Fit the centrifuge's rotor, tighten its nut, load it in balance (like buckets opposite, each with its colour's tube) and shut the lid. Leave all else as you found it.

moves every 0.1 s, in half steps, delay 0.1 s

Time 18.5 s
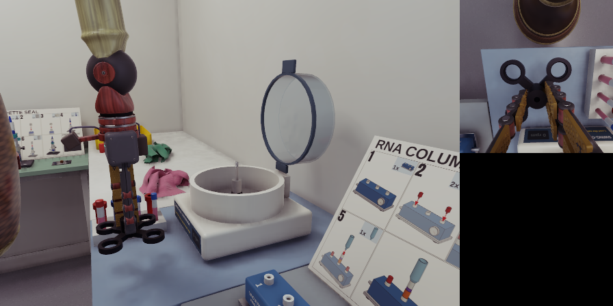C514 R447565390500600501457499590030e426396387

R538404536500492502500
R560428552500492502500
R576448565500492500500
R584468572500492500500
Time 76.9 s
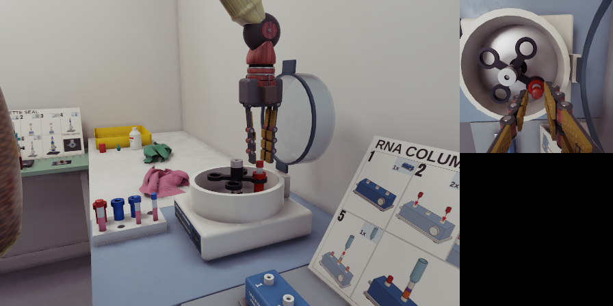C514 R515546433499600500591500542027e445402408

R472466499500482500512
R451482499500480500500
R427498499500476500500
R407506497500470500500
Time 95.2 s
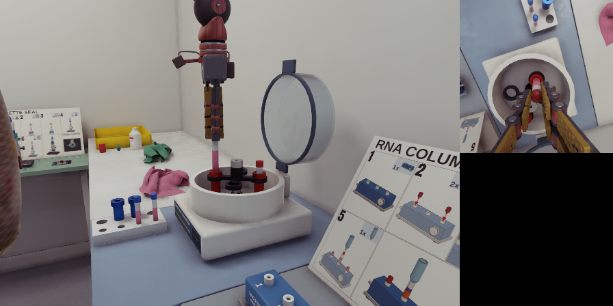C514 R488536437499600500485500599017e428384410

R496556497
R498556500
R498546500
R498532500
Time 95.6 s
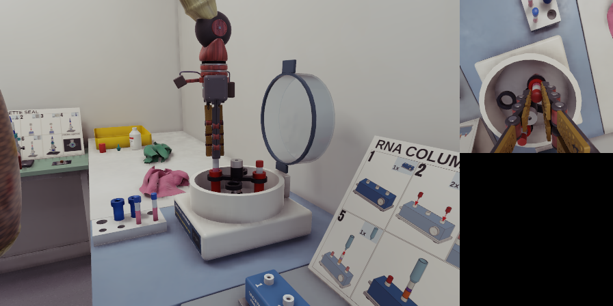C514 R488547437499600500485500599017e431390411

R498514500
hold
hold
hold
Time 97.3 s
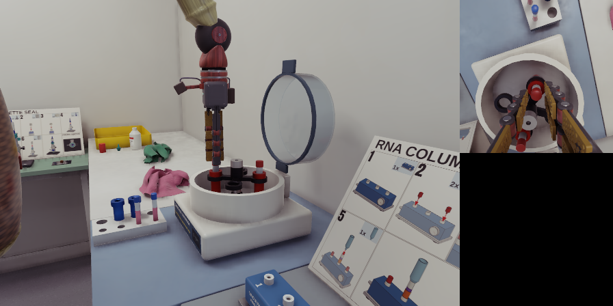C514 R488546437499600500485500599028e431389411

R469476500500506502512
R451500501500506502500
R429524501500506500500
R410536502500506500500
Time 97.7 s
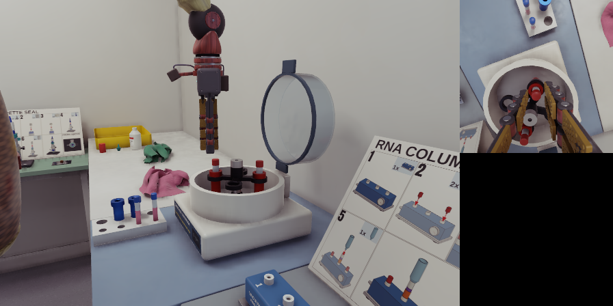C514 R481542437499600500489500599028e427386412

R396542501500508500500
R390546500502510500500
R390546502502510500500
R392546502502508500500
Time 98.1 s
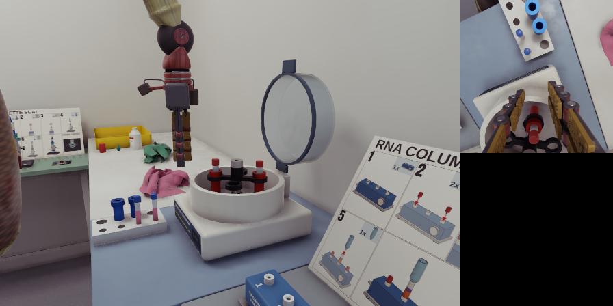C514 R464550438499600500494500600040e423386415

R398544502500508500500
R405542499500508502500
R421534500502508502500
R441524499
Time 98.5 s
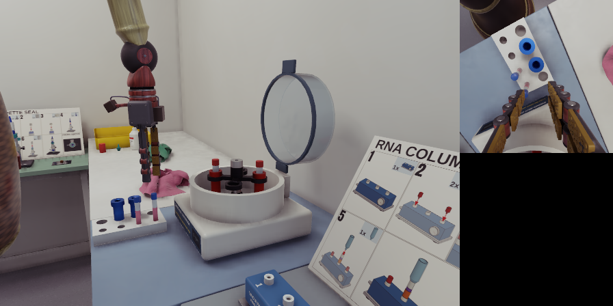C514 R443560438499600500500500600040e418390421

R464512499
R484504499500500500500
hold
hold
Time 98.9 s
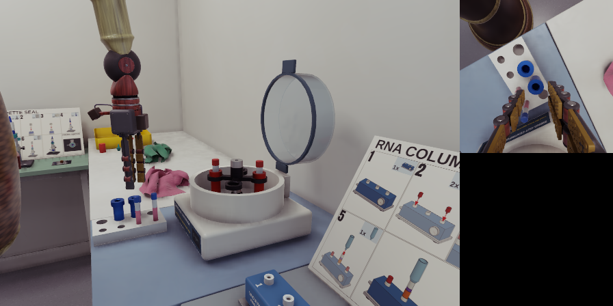C514 R435564439499600501502500600040e416392424

hold
R499496496
hold
R499496496
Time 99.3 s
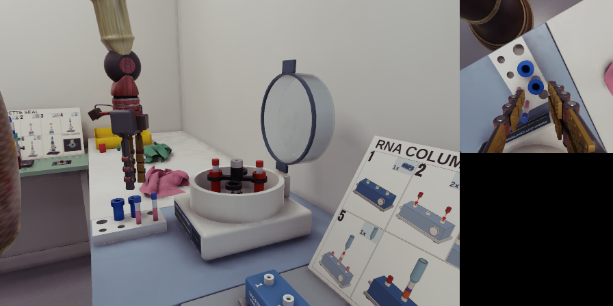C514 R435563439499600500502500600040e416392424

R499496496
hold
hold
hold
R500522498
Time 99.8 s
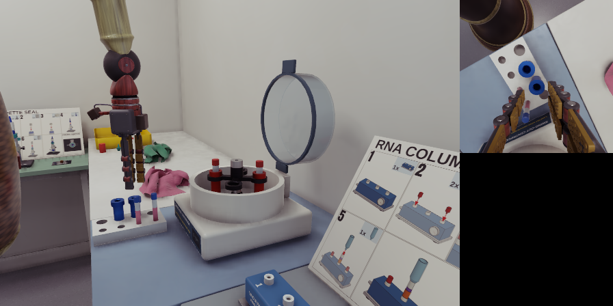C514 R435563438499600500502500600040e416392423

R500546498500500500489
R498556498
R502542500
R500524498
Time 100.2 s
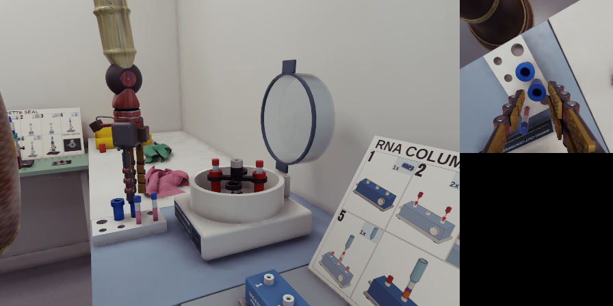C514 R435572439499600500502500600040e419398426

hold
hold
hold
hold
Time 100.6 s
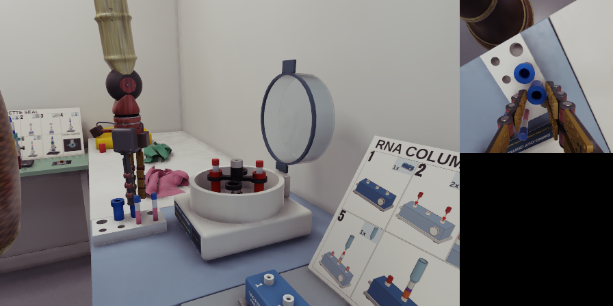C514 R435574438499600500502500600032e420401426

hold
hold
R498496498
hold
hold
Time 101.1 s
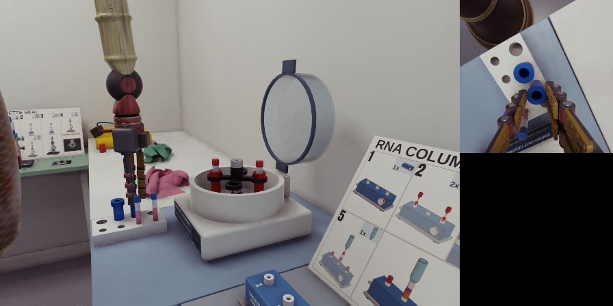C514 R435574439499600500502500600032e420401426

hold
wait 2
R502498500
hold
hold
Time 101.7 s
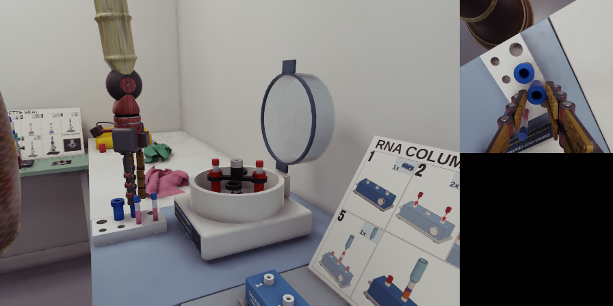C514 R435574439499600500502500600032e420402426

hold
R499472496
R499444496
R498414498502496500500
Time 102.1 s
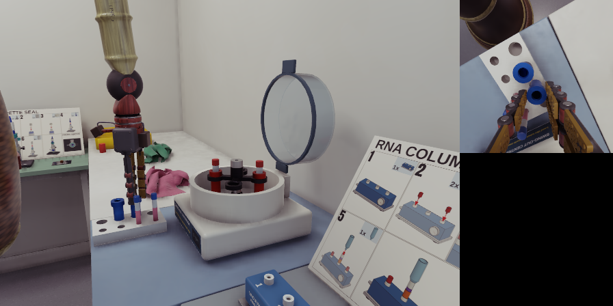C514 R435573439499600500502500600032e420400426

R498402498500492502500
R510398500500490500500
R524404500498488500500
R550418505500486502500
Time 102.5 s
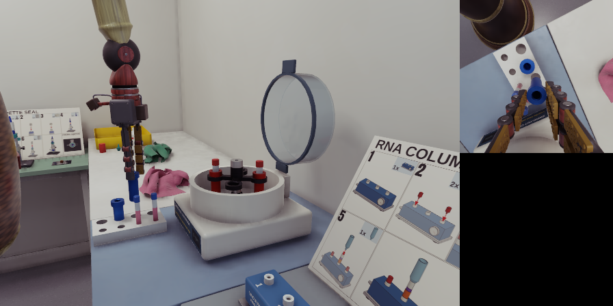C514 R436553439500600501497499600032e411381419

R575430510500486502500
R597448512500488502500
R606460511498488500500
R607466514498488498500
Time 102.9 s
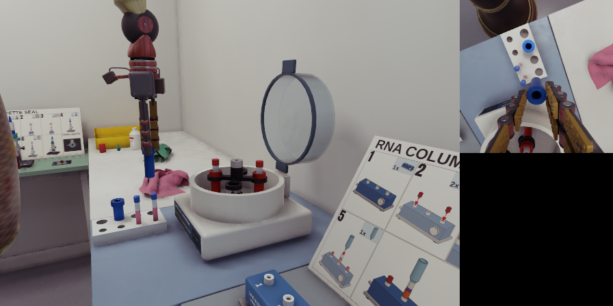C514 R449541441498600501489499599032e413377415

R607468514500488498500
R605468513500488498500
R605468513500488498500
R607468514500488498500
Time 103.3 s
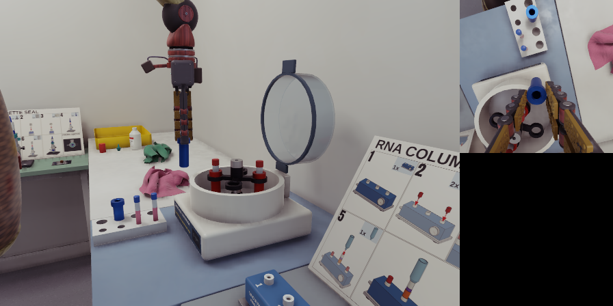C514 R471536444498600500480499598032e420379414

R605470513500488498500
R599474514500490498500
R589482512500490498500
R567502510500492498500
